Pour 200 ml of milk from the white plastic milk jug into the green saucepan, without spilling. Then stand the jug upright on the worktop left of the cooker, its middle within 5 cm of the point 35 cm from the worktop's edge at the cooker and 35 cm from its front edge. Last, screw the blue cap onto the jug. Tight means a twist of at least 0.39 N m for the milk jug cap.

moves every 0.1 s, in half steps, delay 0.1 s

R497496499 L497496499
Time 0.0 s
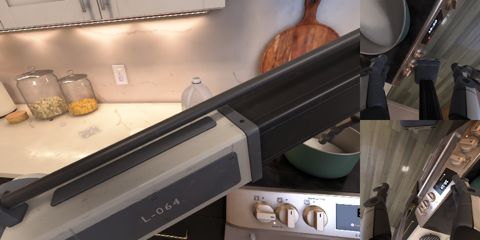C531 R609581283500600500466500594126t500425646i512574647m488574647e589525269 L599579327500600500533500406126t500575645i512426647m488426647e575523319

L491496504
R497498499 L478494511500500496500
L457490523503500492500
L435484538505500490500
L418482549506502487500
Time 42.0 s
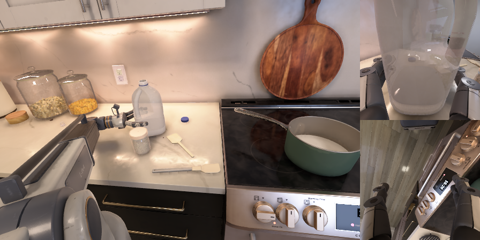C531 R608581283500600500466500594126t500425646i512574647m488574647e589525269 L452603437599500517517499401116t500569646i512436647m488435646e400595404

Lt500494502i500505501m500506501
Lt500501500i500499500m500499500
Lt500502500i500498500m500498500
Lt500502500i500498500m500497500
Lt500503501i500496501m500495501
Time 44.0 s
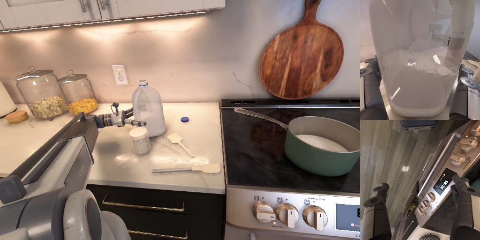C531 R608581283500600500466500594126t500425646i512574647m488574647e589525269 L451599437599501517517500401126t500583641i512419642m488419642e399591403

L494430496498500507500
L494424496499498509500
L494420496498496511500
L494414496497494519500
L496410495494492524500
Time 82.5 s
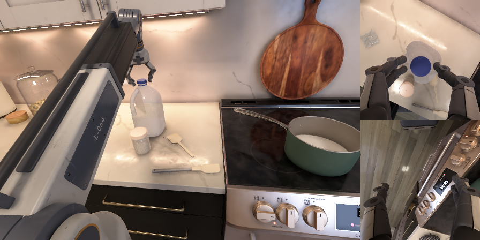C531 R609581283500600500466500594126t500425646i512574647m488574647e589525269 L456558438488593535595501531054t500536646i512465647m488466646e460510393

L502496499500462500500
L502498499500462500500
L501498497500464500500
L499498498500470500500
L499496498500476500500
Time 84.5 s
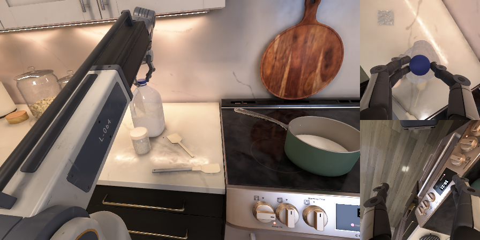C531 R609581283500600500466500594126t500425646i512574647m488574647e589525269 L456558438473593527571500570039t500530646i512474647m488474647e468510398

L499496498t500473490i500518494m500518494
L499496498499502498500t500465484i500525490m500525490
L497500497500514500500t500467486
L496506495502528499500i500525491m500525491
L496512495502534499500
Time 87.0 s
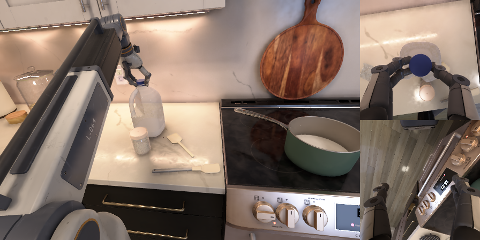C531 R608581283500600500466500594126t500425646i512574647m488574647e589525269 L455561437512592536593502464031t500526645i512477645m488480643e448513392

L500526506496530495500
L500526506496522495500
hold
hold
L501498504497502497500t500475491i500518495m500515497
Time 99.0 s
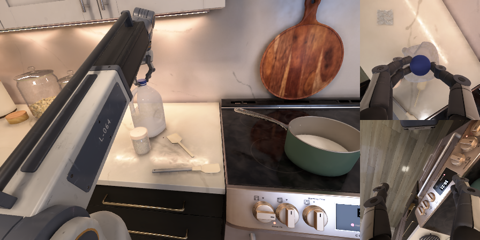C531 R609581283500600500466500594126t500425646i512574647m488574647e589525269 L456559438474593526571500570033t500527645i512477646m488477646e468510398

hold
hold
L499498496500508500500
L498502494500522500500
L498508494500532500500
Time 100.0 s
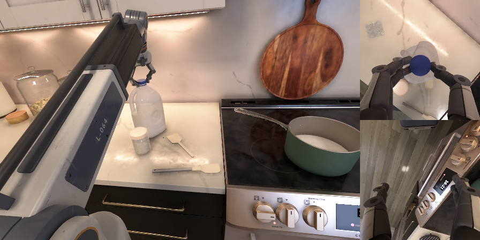C531 R609581283500600500466500594126t500425646i512574647m488574647e589525269 L456559438483592534590500543033t500527645i512477646m488477646e463511393

L496518500497536499500
L496518500497536499500
L498518501498536501500
L498518501498538501500
L498518501496532501500
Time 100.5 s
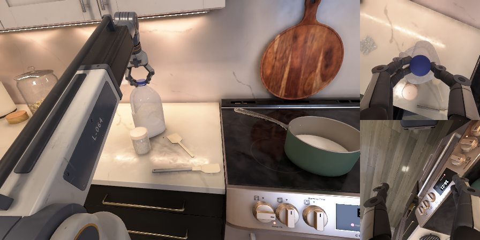C531 R608581283500600500466500594126t500425646i512574647m488574647e589525269 L456560438495592538599500513033t500527644i512477646m488478646e457512391

L496518501496522501500
L496520501498516501500
L498520501498514501500
L498518501496512501500
L498518501496512501500
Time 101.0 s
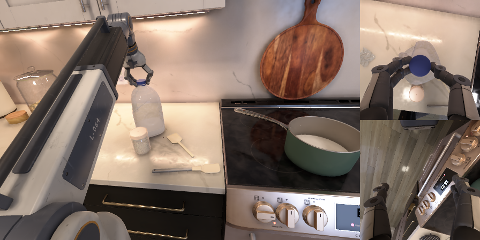C531 R609581283500600500466500594126t500425646i512574647m488574647e589525269 L456560438503592539600500493032t500527644i512476646m488478646e453512391

L498520501498518501500
L498520501498528501500
L498520501496534501500
L496520501496536501500
L497520503496532501500
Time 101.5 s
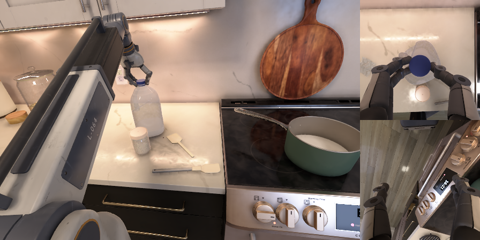C531 R608581283500600500466500594126t500425646i512574647m488574647e589525269 L455560438510592537596501473032t500526644i512476646m488478646e449512391

L499520503498522501500
L499520503498516501500
L498520501498514501500
L498520501496514501500
L498520501496514501500
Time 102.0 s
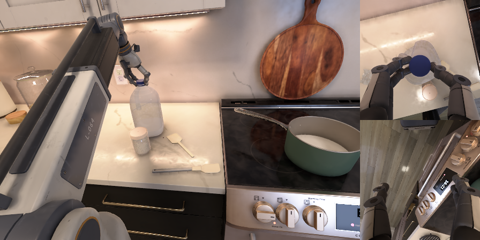C531 R609581283500600500466500594126t500425646i512574647m488574647e589525269 L455560438517592535590501455032t500526644i512476646m488479646e445512393

L501520502498510501500
L501520502498506501500
hold
hold
L501498502t500484495i500513496m500512496
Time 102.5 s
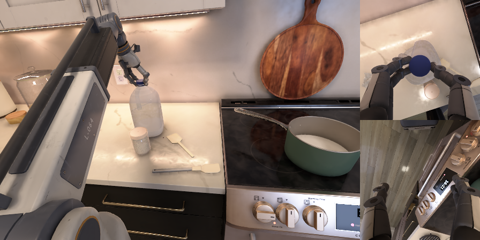C531 R608581283500600500466500594126t500425646i512574647m488574647e589525269 L455560438519592533587501450032t500526644i512476646m488478646e444512394

L501494502t500500501i500501500m500501500
Lt500502500i500499500m500499500
L499494496t500503500i500498500m500498499
L499492498498492501500t500503499i500497500m500497499
L501490497496482501500t500508500i500491500m500490499
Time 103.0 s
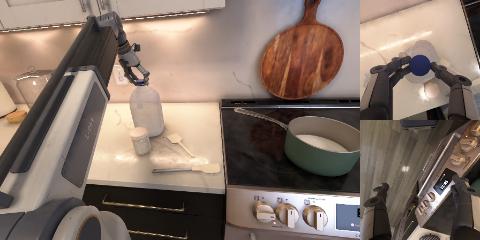C531 R608581283500600500466500594126t500425646i512574647m488574647e589525269 L455560438519593532586500449038t500529645i512474646m488476647e444511395

L501490497494474502500t500508501m500489500
L501490497495468504500t500505501
L502490499494466502500t500501501m500496501
L502490499494466502500
L502492499494466502500
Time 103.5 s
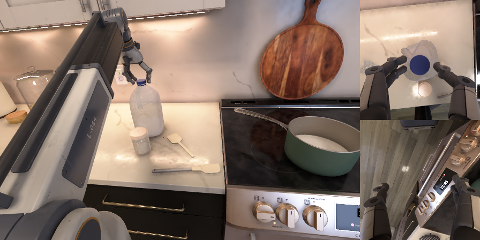C531 R609581283500600500466500594126t500425646i512574647m488574647e589525269 L455558438509595531596500472055t500537645i512465646m488465646e449508396

L501494497494466500500
L499496498494466500500
L499496498494466500500
L501496497496466500500
L501496497496468500500
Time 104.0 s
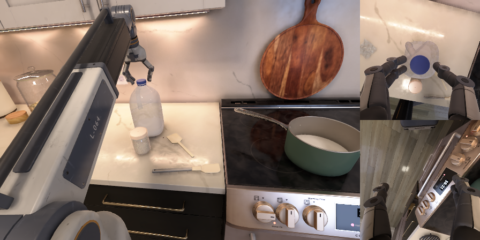C531 R608581283500600500466500594126t500425646i512574647m488574647e589525269 L456557438499596526600500503054t500536646i512465646m488464647e455507398

L499498498496472501500
L499498498496478501500
L501498497498488501500
hold
hold
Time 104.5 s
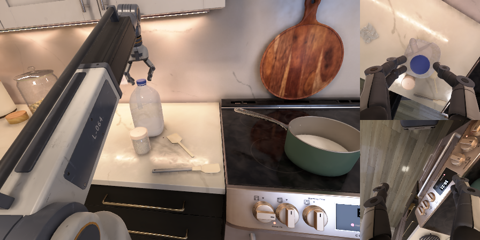C531 R609581283500600500466500594126t500425646i512574647m488574647e589525269 L456557438493597522597501526054t500536646i512465646m488464647e458506401

hold
hold
hold
L497498499
hold
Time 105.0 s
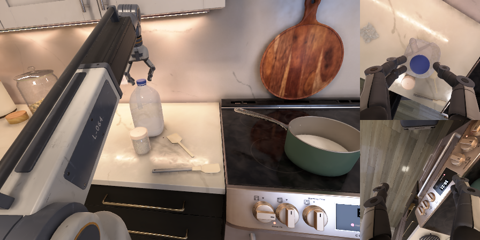C531 R609581283500600500466500594126t500425646i512574647m488574647e589525269 L456557438493597522597501526054t500536646i512465646m488464647e458506401

hold
hold
L499496496501498497500t500495500i500505500m500505500
hold
Lt500495500m500505500
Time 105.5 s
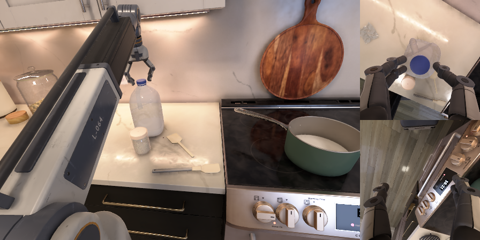C531 R609581283500600500466500594126t500425646i512574647m488574647e589525269 L456557439493597523596500526053t500535646i512466646m488465647e457506401

L499496496502500499500t500495500i500505500m500505500
Lt500495500i500505500m500506500
Lt500495500m500506500
Lt500500499i500504500m500506500
Lt500501500i500504501m500501500
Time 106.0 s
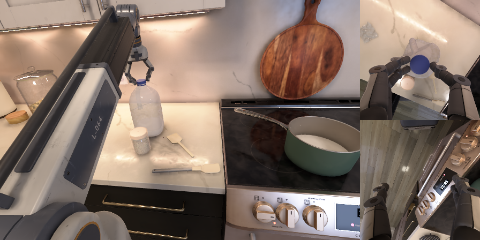C531 R609581283500600500466500594126t500425646i512574647m488574647e589525269 L455557438494597523596499527038t500528646i512473646m488473647e457506400

Li500505500
L499498498i500501500
Lt500487497i500509497m500511497
Lt500477492i500516494m500518494
Lt500483495i500513496m500515496
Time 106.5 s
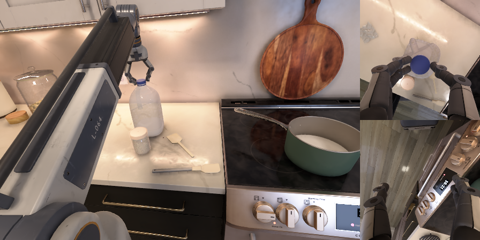C531 R608581283500600500466500594126t500425646i512574647m488574647e589525269 L455557438494597523596499527037t500529646i512476647m488474647e457506400

L499502498t500481493i500515495m500516495
L499508498t500478492i500517495m500519494
L499514498t500477491i500518494m500520493
L499518498t500474490i500521493m500522493
L499522496498510501500t500471487i500523491m500524491
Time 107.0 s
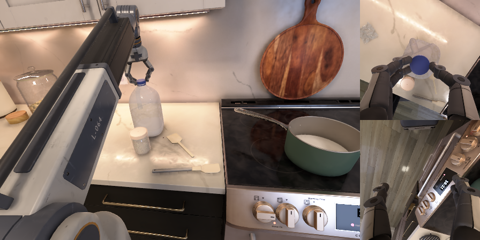C531 R608581283500600500466500594126t500425646i512574647m488574647e589525269 L455558439494597524596499527034t500526645i512476646m488476646e457507400

L499524496498522501500t500469486i500524491m500525491
L499526498497526499500
L498528501497526499500i500523492
L498528501497528499500
L498530501497526499500
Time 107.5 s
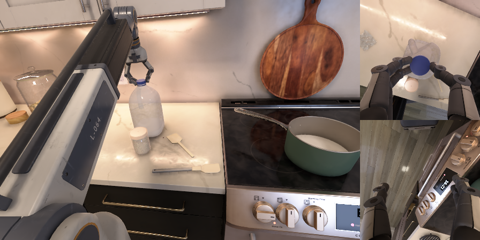C531 R608581283500600500466500594126t500425646i512574647m488574647e589525269 L455558438498597525599500511033t500527644i512477645m488477645e455508400

L496530501497520499500
L497530503497514499500
L500530504497512499500
L500530504497512499500
L500530504497512499500
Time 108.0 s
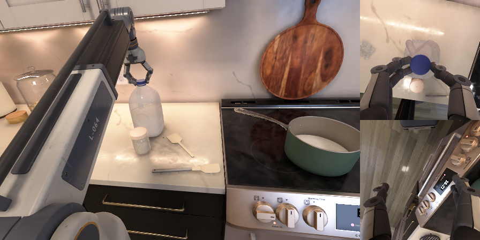C531 R609581282500600500466500594126t500425646i512574647m488574647e589525269 L455559438501597525600500495033t500527644i512476645m488479644e453509399

L500532504497510499500
L500532504497510499500
L500532504496512500500
L500532506496512500500
L500532504497512499500
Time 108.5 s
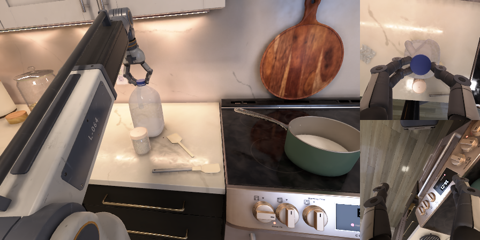C531 R608581282500600500466500594126t500425646i512574647m488574647e589525269 L455559438503597525599500488033t500527644i512476645m488479644e452509399

L500532504497510499500
L500530504497512499500
L500530504497518499500
L500530504497522499500
L500530504497516499500
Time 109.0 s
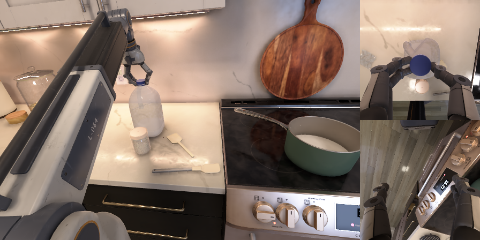C531 R608581282500600500466500594126t500425646i512574647m488574647e589525269 L455560438506597524597500477033t500527644i512476645m488479644e451509400

hold
hold
hold
L499498503t500476491i500518495m500516496
L499494503t500492498i500506499m500505499
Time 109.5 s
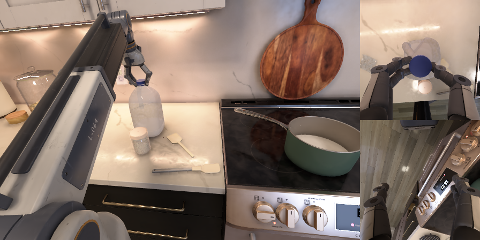C531 R608581283500600500466500594126t500425646i512574647m488574647e589525269 L455561438506597524596501471031t500527644i512477645m488480643e450510400

L498494501t500501500i500499500m500500499
L499492496t500502500i500499500m500499499
L500490496499492498500t500503500i500498500m500498499
L501488497500482500500t500503500i500497500m500497500
L501488497500474500500t500506500i500492500m500491501
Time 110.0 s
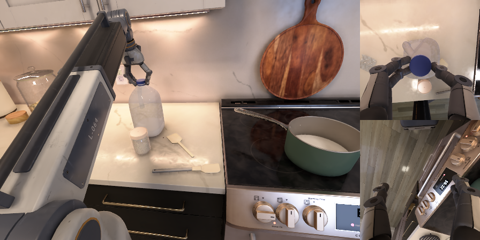C531 R608581283500600500466500594126t500425646i512574647m488574647e589525269 L455560439507597523596499473038t500530644i512474646m488476645e450509401

L501490497500470500500t500505501i500493501m500489502
L499490498500466500500t500503501
L500488500500466500500m500496501
L502488499498466501500
L501488497498466501500
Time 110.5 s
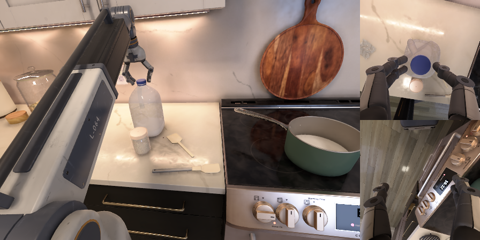C531 R609581283500600500466500594126t500425646i512574647m488574647e589525269 L455558439500597524600499501052t500535645i512467647m488466646e453507400

L499490498500472500500
L499492498500478500500
L499494498500488500500
L499496498500496500500
hold
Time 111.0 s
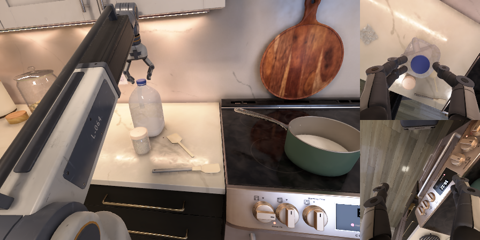C531 R609581283500600500466500594126t500425646i512574647m488574647e589525269 L455556439495597522597500524052t500535645i512467647m488466646e456505402

hold
L500500496502498499500t500492500i500508500m500508500
Lt500488500i500512500m500512500
L499500496t500488500i500512500m500512500
Lt500496499i500503499m500503499
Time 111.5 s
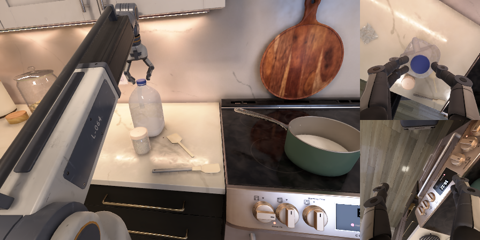C531 R609581283500600500466500594126t500425646i512574647m488574647e589525269 L455556439495597523597499525041t500529646i512472647m488471647e457505401

Lt500488495i500507497m500508497
Lt500476490i500516494m500516494
Lt500471486i500521492m500522492
Lt500475489i500518494m500521493
L499500498501500502500t500479492i500518494
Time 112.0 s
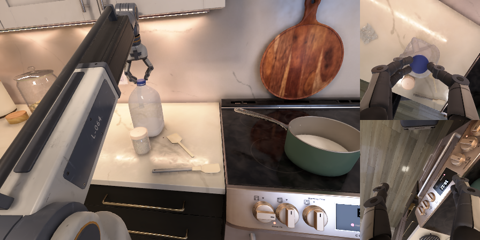C531 R609581283500600500466500594126t500425646i512574647m488574647e589525269 L455556439495597523597499525024t500519642i512479645m488476645e456505401

Lt500479491m500520493
Lt500478491i500519493m500521493
hold
Lt500480492i500518494m500519494
Lt500481492i500517494m500518494
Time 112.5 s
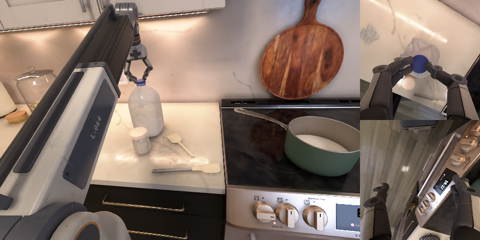C531 R608581283500600500466500594126t500425646i512574647m488574647e589525269 L455556439494597524597499525024t500518643i512479646m488477645e456505401

L501502497t500483493i500515494m500517495
L501508497t500484494i500514495m500516496
L501514497t500485494m500515496
L502520499t500486495i500513496
L502524499t500487495i500512496m500515496
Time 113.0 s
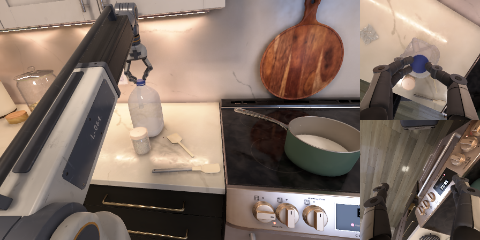C531 R608581283500600500466500594126t500425646i512574647m488574647e589525269 L455556439494597524597499525024t500518643i512479646m488476646e456505400

L502528499m500514496
hold
L503530501496510500500
L503532501496522500500t500486495i500514496m500516495
L501532502496526501500t500484494i500515495m500517494
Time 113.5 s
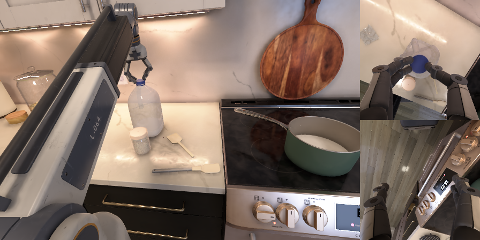C531 R608581283500600500466500594126t500425646i512574647m488574647e589525269 L455556438495597525597499523024t500518643i512479645m488476646e456506400

L499530503496526501500m500518494
L499530503496522501500t500482493i500516495
L499532503496516501500m500518494
L499532503496512501500m500519494
L497532503496510501500
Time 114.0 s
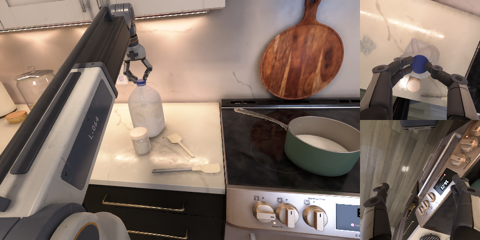C531 R608581282500600500466500594126t500425646i512574647m488574647e589525269 L455556438500597526600498505024t500519643i512479645m488476646e454506400

L497532503494512502500
L499532503495512504500
L499532503497512503500
L499532503496512501500
L499532503496512501500
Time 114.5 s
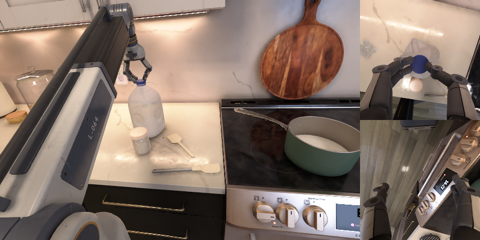C531 R608581282500600500466500594126t500425646i512574647m488574647e589525269 L455556438502597526600499497024t500519642i512479645m488476646e453506400

L499532503497512503500
L499532503497512503500
L498532505496512501500
L498532505496520501500
L498532505497526503500
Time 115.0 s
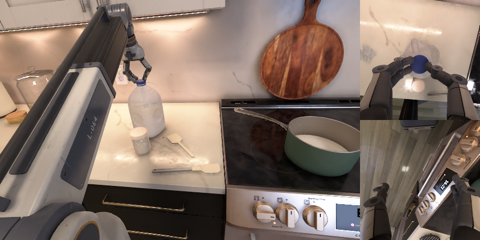C531 R609581282500600500466500594126t500425646i512574647m488574647e589525269 L455556438504597526599498489024t500519643i512479645m488476646e451506400

L499534503497528503500
L499534503497526503500
L497532503495518504500
hold
hold
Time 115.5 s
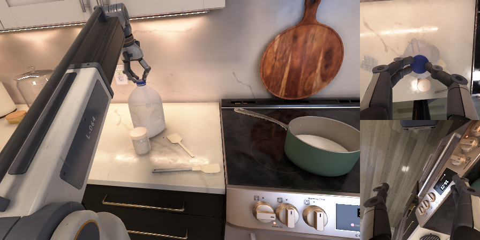C531 R609581282500600500466500594126t500425646i512574647m488574647e589525269 L455556438509597524596499471024t500519642i512479645m488476646e449506401

L499536503
L499538503499504503500
L499542503497506503500
L498542505496510501500
L498542505496512501500
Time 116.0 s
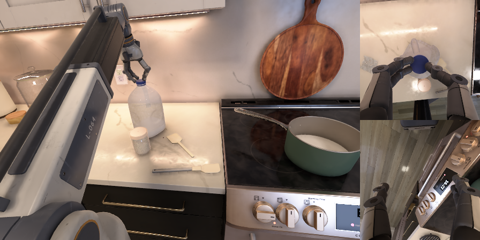C531 R609581282500600500466500594126t500425646i512574647m488574647e589525269 L455556438509597524595499469024t500519642i512479645m488476646e449506401

L498542505497514503500
L500542504495516504500t500481493i500516495
L500542504495516504500
L498542505497514503500
L498542505497512503500
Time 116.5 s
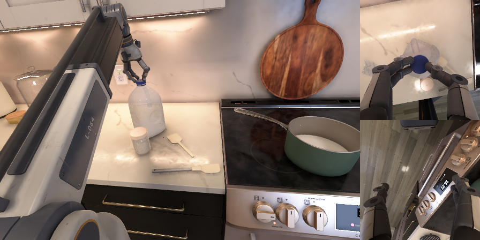C531 R608581282500600500466500594126t500425646i512574647m488574647e589525269 L455556438512597523592498460024t500519642i512479645m488477646e448506401

hold
hold
L500530504
L500516504
L500506504
